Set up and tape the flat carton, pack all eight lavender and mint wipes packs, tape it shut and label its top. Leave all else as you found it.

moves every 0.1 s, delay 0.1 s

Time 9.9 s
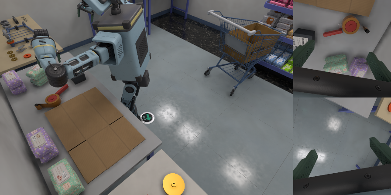C547 R362673649470595508408469524110e436643692 L335682495481598505423489437110e382651428

hold
hold
L498511472500500499500
L496522445499500497500
L497525433499499496500
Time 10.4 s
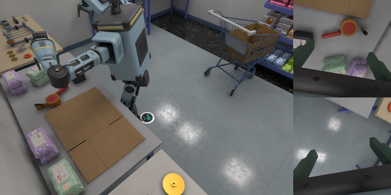C547 R362674650470595508408469524110e436643692 L334687483483599504423490437110e389652422

L496524433499499497500
L496525434499499497500
L496525436499500497500
L495525436499500497500
L495525435499499497500
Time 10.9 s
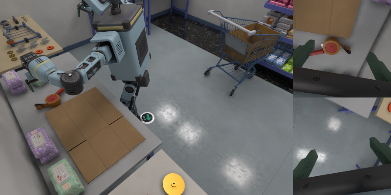C547 R362673650470595508408469524110e436643692 L332701447490599503423494436110e407652413

L496524435499499497500
L496524435499499497500
L496525436499500497500
L495526436498500497500
L495526438498499497500
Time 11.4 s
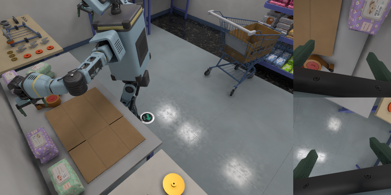C547 R362673650470595508408469524110e436643692 L330714411496600502423498436110e409652413

L495528444499499497500
L496532458499500498500
L497535472499500499500
L497537482
L498536488e483511509
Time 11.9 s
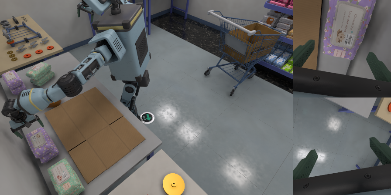C547 R362673650470595508408469524110e436643692 L329732390500600501424501435110e398659418

L499522494
L499506498
hold
hold
hold
